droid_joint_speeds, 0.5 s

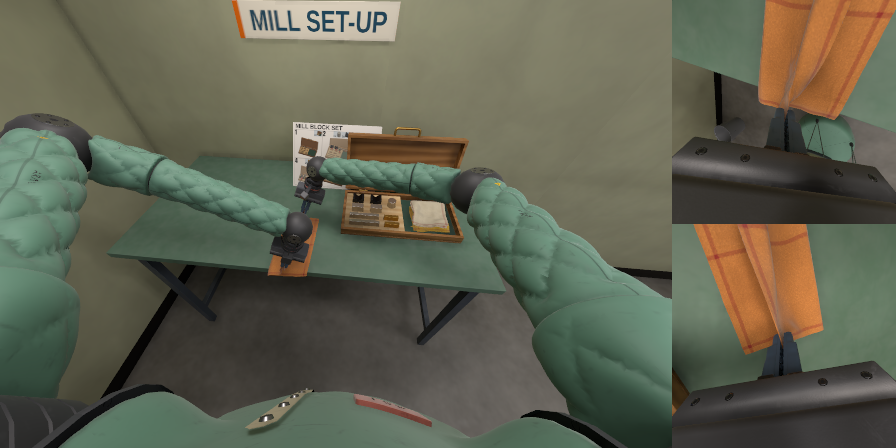R joints 75 12 -95 75 93 -64 -118, 813 178 925, -12 34 -93, 5 94 33, 2. L joints 92 40 -125 125 68 -81 87, 557 205 921, 2 33 -94, -5 -94 -33, 3. Torso joints 828. Base. Head 3 47. Camera 147 8 1586, 67 3 -74, 5 -100 0

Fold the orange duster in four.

[-0.10, 0.12, 0.03, 0.04, 0.05, 0.17, -0.17, 0.96, -0.09, -0.21, -0.02, -0.11, 0.00, -0.13, 0.13, 0.99, -0.001, 0.000, 0.000, 0.000, 0.00, 0.00]
